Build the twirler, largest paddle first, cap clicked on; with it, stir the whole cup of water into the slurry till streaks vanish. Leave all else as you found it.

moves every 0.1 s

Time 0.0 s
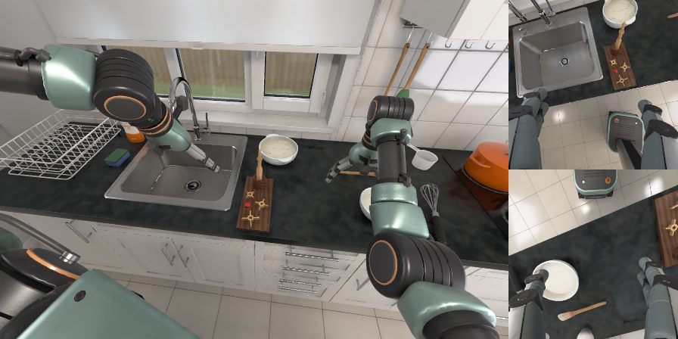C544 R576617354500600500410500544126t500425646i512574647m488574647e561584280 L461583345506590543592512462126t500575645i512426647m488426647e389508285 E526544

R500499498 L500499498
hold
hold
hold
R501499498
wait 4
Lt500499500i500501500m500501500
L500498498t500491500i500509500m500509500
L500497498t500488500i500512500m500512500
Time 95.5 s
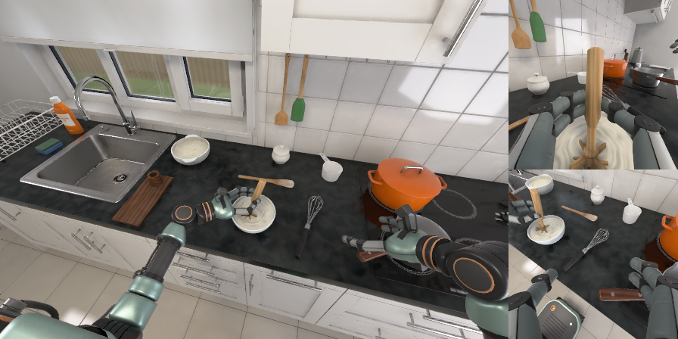C543 R573622317476571566594499534105t500439645i512561647m488561647e594626214 L502643362590512543543501410017t500517645i512483646m488483646e430633260 E514544

L527499487
L530499501
L524499516
L513499526
L497499529
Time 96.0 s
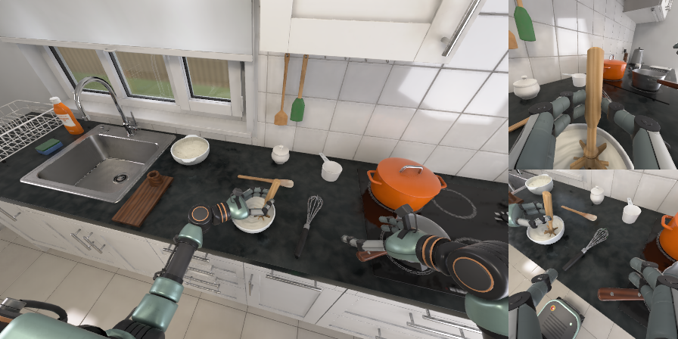C543 R572622318476571566594500534105t500439645i512561647m488561647e593627215 L513643364590512543543501410017t500517645i512483646m488483646e441633262 E514544

L483499524
L472499511
L469498497
L474498482
L486499472
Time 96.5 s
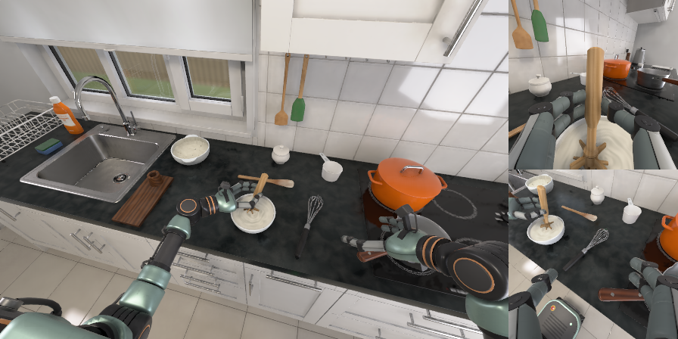C544 R572622317476571566594499534105t500439645i512561647m488561647e594626214 L502643368590512543543501410017t500517645i512483646m488483646e432632265 E514544

L502499469
L516499474
L527499487m500526487
L531500500
L524499516
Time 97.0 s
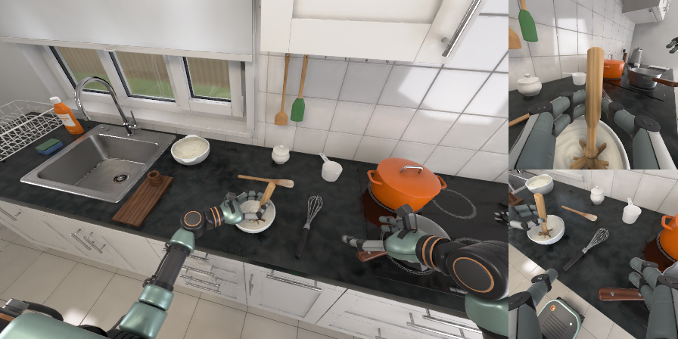C543 R572622318476571566594499534105t500439645i512561647m488561647e594627215 L510643359589512543543501410017t500517645i512483646m488483646e438634257 E514544

L514499526
L496498528
L483499523
L472499511
L469498498
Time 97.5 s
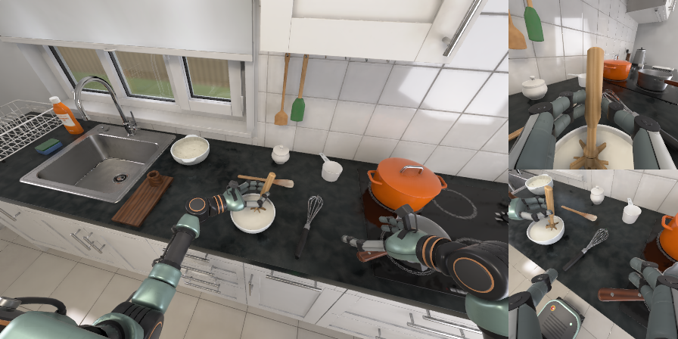C544 R572622317476571566594500534105t500439645i512561647m488561647e594626214 L508643371590512543543501410017t500517645i512483646m488483646e437632268 E514544

L475498482
L486499472
L502499470
L515499474
L526499487
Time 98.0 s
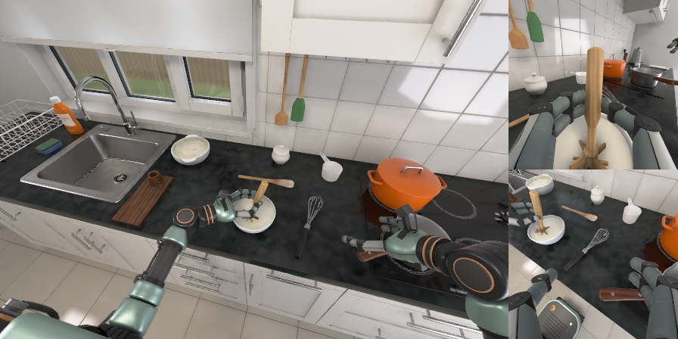C543 R573622318476571566594499534105t500439645i512561647m488561647e594627215 L504643360589512543543501410017t500517645i512483646m488483646e432633258 E514544

L530500500
L524499516
L514499526
L497498529
L483499524
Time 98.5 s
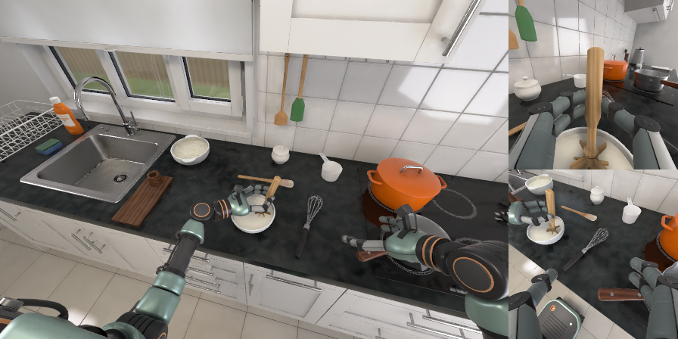C543 R572622318476571566594500534105t500439645i512561647m488561647e593627214 L513643367590511543543501410017t500517645i512483646m488483646e441633265 E514544

L472499511
L469498498
L475498483
L484499475
L494499477
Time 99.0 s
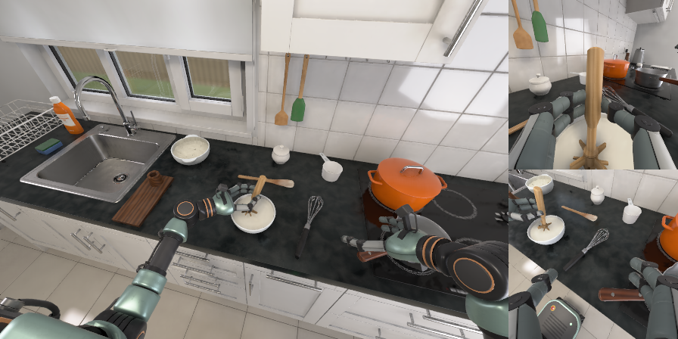C543 R572622317476571566594499534105t500439645i512561647m488561647e594626214 L501643366590512543543501410017t500517645i512483646m488483646e430632263 E514544

L500499484
L502499493
hold
hold
hold
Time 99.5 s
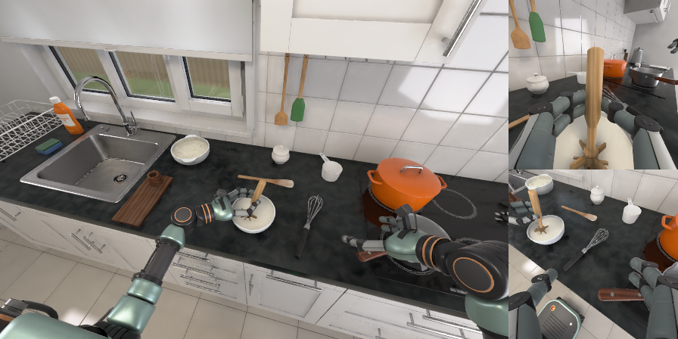C543 R572622318476571566594500534105t500439645i512561647m488561647e594627214 L501643362590512543543501410017t500517645i512483646m488483646e429633259 E514544

L499499498
hold
L500497499
L500493499
L500486499
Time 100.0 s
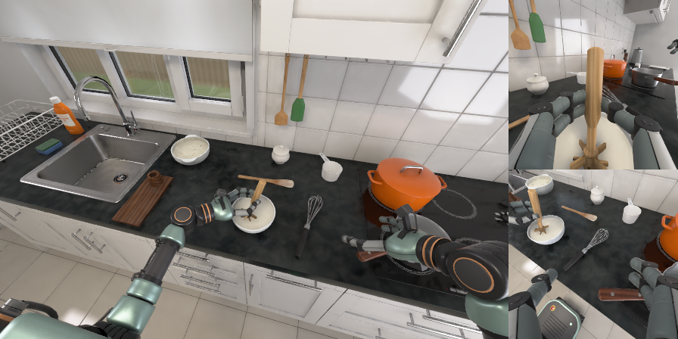C543 R572622318476571566594499534105t500439645i512561647m488561647e594627214 L501642362590512543543501410017t500517645i512483646m488483646e429633259 E514544

L499479499
L499472499
L500470499
L500471499
L500475499
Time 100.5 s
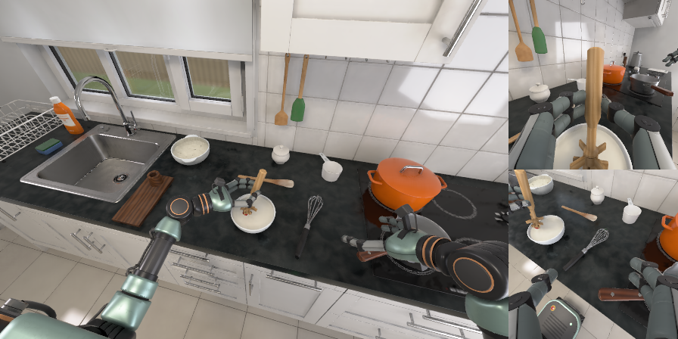C543 R572622318476571566594499534105t500439645i512561647m488561647e594627214 L501630362590512543543501410017t500517645i512483646m488483646e427632261 E514544

L500482499
L500490499
L498495499501500500500
L496498500503500502500
L491500503506499508500
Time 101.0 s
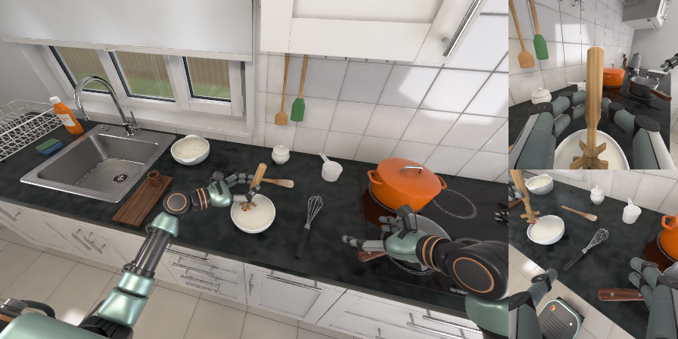C543 R572622318476571566594500534105t500439645i512561647m488561647e594627214 L500625362590512543543502410017t500517645i512483646m488483646e425631261 E514544

L483500506511498515500
L474501510517497523500
L464503514522497532500
L457503516525496537500
L453503518526496539500
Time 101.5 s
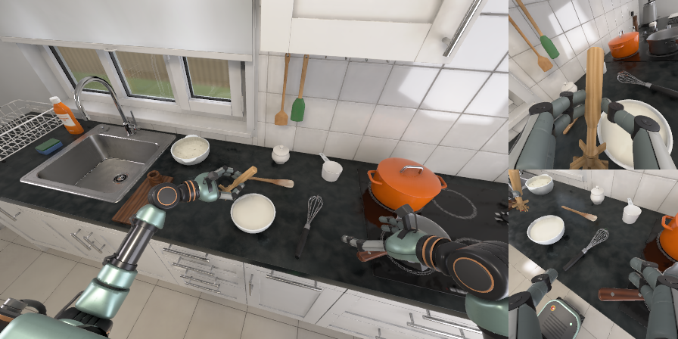C543 R572622318476571566594500534105t500439645i512561647m488561647e594626214 L486627368577534555536548420017t500517645i512483646m488483646e413627264 E514544

L449505520526495541500
L448506521524494542500
L445506522522493542500
L444506523520493542500
L445507523517492540500
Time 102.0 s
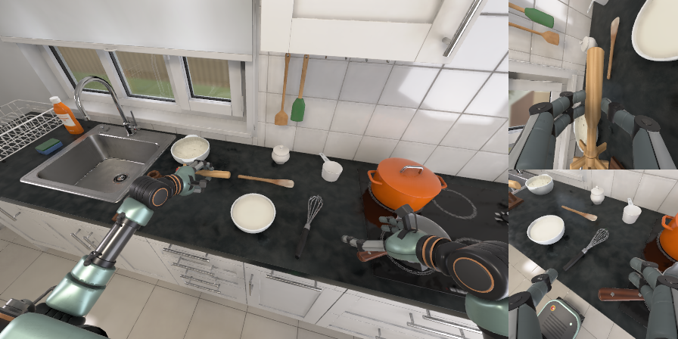C543 R572622318476571566594499534105t500439645i512561647m488561647e594626214 L458631381538549578490587451017t500517645i512483646m488483646e403622265 E514544

L443508524515491541500
L443509524512490540500
L443508524510490540500
L444509524506489539500
L443509525503488540500
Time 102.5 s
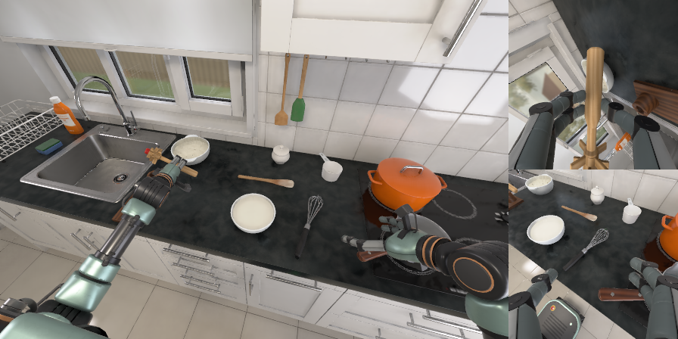C543 R573622318476571566594499534105t500439645i512561647m488561647e594627214 L430634393496543590442573463017t500517645i512483646m488483646e407623267 E514544

L445509524500488539500
L445510524497488540500
L449509523494489537500
L456508520492490532500
L468506514492492524500
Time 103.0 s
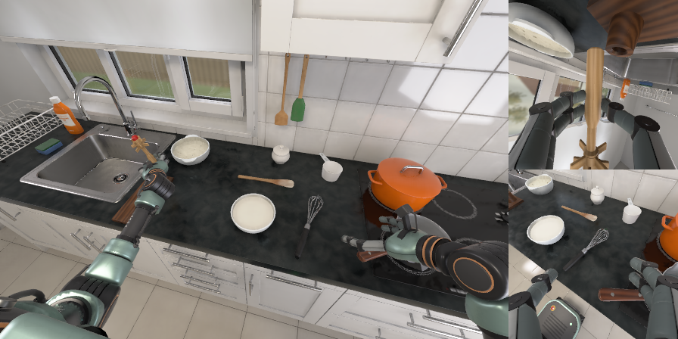C544 R572622317476571566594499534105t500439645i512561647m488561647e594626214 L399638407452526584417516447017t500517645i512483646m488483646e416623279 E514544

L478504508494495516500
L489502503496497508500
hold
L500500499
hold
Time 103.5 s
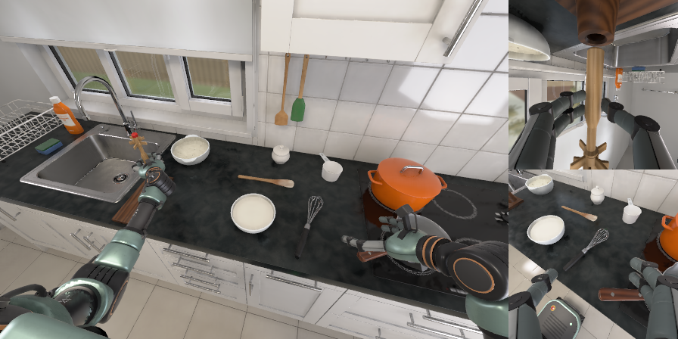C543 R572622317476571566594499534105t500439645i512561647m488561647e594626214 L393640410443523579419500442017t500517645i512483646m488483646e419621284 E514544

hold
L500502500500500501500
L500505500
L501507499
L501508499501500500500
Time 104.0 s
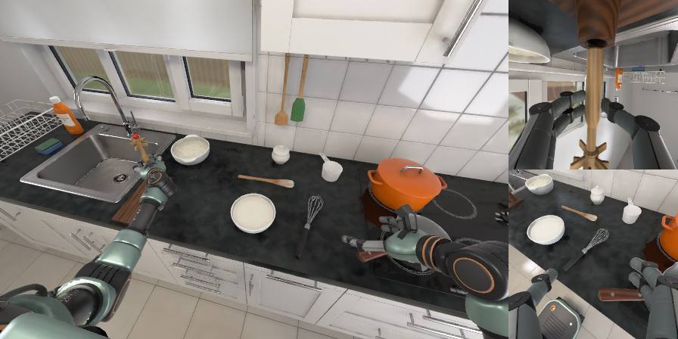C544 R572622317476571566594499534105t500439645i512561647m488561647e594626214 L393642410443523579419499442017t500517645i512483646m488483646e420622284 E514544

L500509499
L500510499
L500512499
L500515499
L500518499
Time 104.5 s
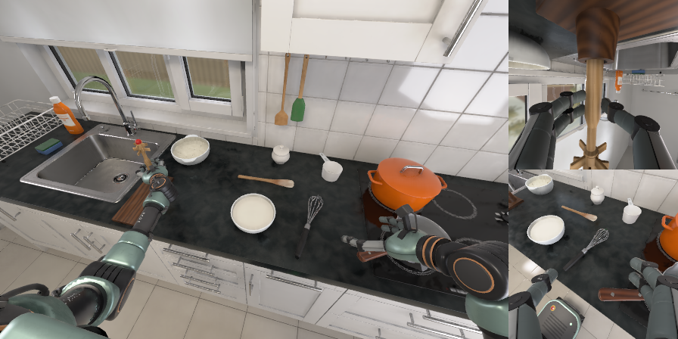C543 R572622317476571566594499534105t500439645i512561647m488561647e594626214 L393648410443522579419499442017t500517645i512483646m488483646e422622285 E514544

L500518498
L500515498
L500509499
L500504499
hold
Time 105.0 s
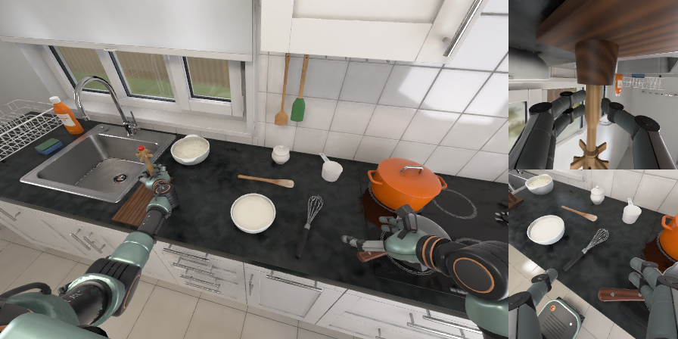C543 R572622317476571566594499534105t500439645i512561647m488561647e594626214 L393655410443522579419499442017t500517645i512483646m488483646e424622287 E514544

hold
hold
Lt500478490i500517494m500520492
Lt500492497i500506498m500507497
Lt500501500i500499500m500499500
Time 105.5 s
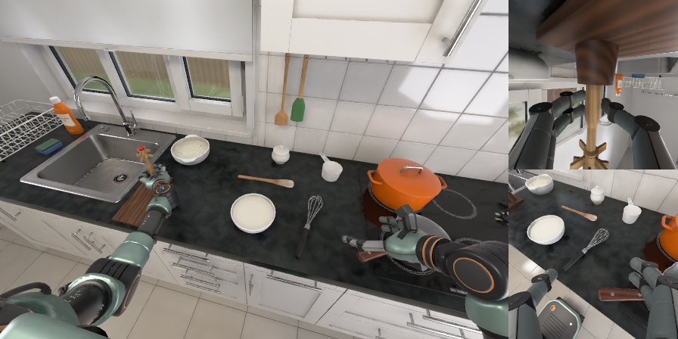C543 R572622317476571566594499534105t500439645i512561647m488561647e594626214 L393655410443522579419499442018t500518645i512483646m488483646e424622287 E514544

Lt500502500i500498500m500498500
Lt500503500i500497500m500497500
Lt500503500i500496500m500496500
Lt500512500i500488500m500489500
Lt500515500i500485500m500485500
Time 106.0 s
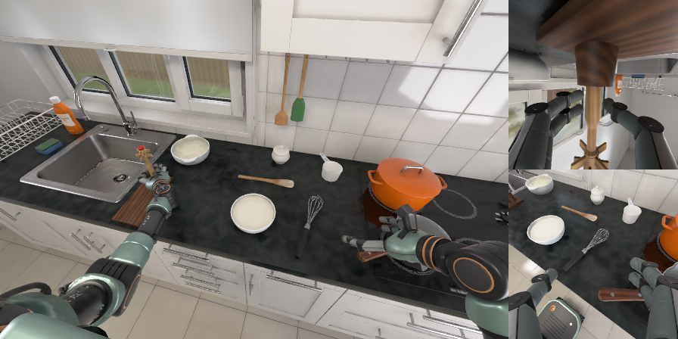C543 R572622317476571566594499534105t500439645i512561647m488561647e594626214 L393656410443522579419499442031t500524645i512476647m488477646e424622287 E514544

hold
hold
hold
hold
hold
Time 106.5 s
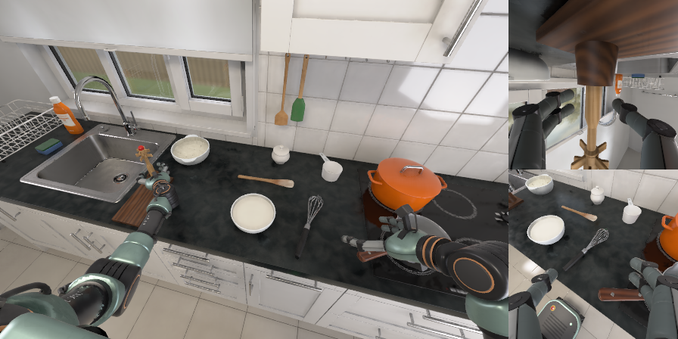C543 R572622317476571566594499534105t500439645i512561647m488561647e594626214 L393655410443522579419499442054t500536645i512465647m488465646e424622287 E514544

L500498498
hold
L501498498
L502498497t500504500i500496500m500496500
L506497491t500513500i500487500m500487500
